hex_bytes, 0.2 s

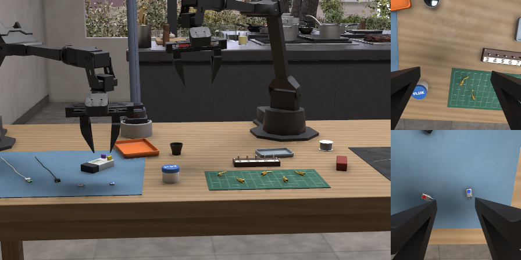R -215 327 1203, 0 100 2, 99 0 11, 36. L 7 195 1362, 6 100 5, 99 -6 13, 66. Camera 413, 0 23 97, 100 0 0

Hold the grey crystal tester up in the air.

6F689F9158037EE7E475A7FD8507F3800800800000
